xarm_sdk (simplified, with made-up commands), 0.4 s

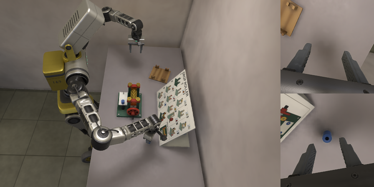R 404 -441 67, 0 0 -100, -69 -73 0, 48. L 450 152 233, 0 0 -100, -97 24 0, 62. Base. Camera 167 -875 1166, 19 56 -80, 97 -24 6
right.set_servo_cartesian([404.2, -440.5, 67.4, -179.9, 0.0, -43.5])
right.set_gripper_position(367)
left.set_servo_cartesian([449.6, 151.8, 232.9, -180.0, 0.1, -103.8])
left.set_gripper_position(477)
base.move(0.0, 0.0, 0.0)

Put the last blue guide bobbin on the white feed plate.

right.set_servo_cartesian([404.7, -441.1, 31.0, -179.9, 0.0, -43.5])
left.set_servo_cartesian([449.7, 151.7, 232.8, -180.0, 0.1, -103.8])
base.move(0.0, 0.1, 0.0)
